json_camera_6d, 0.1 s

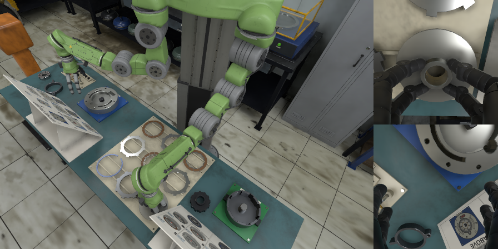R -603 -233 1173, -5 62 78, 13 78 -61, 126, tips 18 -74 147, 18 74 147, -18 74 147, -18 -74 147. L -139 323 861, -5 62 78, 77 52 -37, 27, tips 19 22 145, 18 -21 145, -18 -16 144, -18 18 144. Base. Camera 917, 5 -62 -78
{"right": {"position": [-0.603, -0.233, 1.173], "rotation": [0.990, -0.068, 0.121, 0.128, 0.782, -0.610], "gripper": 0.126, "thumb": [0.018, -0.074, 0.147], "index": [0.018, 0.074, 0.147], "middle": [-0.018, 0.074, 0.147], "ring": [-0.018, -0.074, 0.147]}, "left": {"position": [-0.139, 0.323, 0.861], "rotation": [0.636, -0.587, 0.502, 0.770, 0.523, -0.365], "gripper": 0.027, "thumb": [0.019, 0.022, 0.145], "index": [0.018, -0.021, 0.145], "middle": [-0.018, -0.016, 0.144], "ring": [-0.018, 0.018, 0.144]}, "base": [0.000, 0.000, 0.000]}

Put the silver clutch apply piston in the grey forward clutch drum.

{"right": {"position": [-0.603, -0.233, 1.173], "rotation": [0.990, -0.067, 0.121, 0.128, 0.782, -0.611], "gripper": 0.126, "thumb": [0.018, -0.074, 0.147], "index": [0.018, 0.074, 0.147], "middle": [-0.018, 0.074, 0.147], "ring": [-0.018, -0.074, 0.147]}, "left": {"position": [-0.125, 0.295, 0.846], "rotation": [0.635, -0.583, 0.507, 0.771, 0.523, -0.364], "gripper": 0.012, "thumb": [0.019, 0.006, 0.139], "index": [0.018, 0.004, 0.135], "middle": [-0.018, 0.002, 0.137], "ring": [-0.018, -0.002, 0.136]}, "base": [0.000, 0.000, 0.000]}
